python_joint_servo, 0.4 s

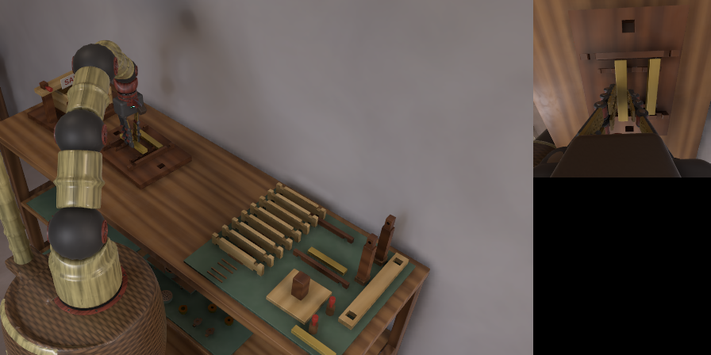R joints -42 45 21 62 0 52 -44, 580 494 880, 0 0 -100, 100 -7 0, 21. Torso joints 245. Base. Camera -428 -868 2161, 60 45 -66, 64 -77 5
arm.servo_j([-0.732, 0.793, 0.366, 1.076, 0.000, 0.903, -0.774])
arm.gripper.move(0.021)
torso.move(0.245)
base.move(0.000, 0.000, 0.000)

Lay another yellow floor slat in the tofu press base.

arm.servo_j([-0.729, 0.794, 0.366, 1.076, 0.000, 0.903, -0.777])
arm.gripper.move(0.011)
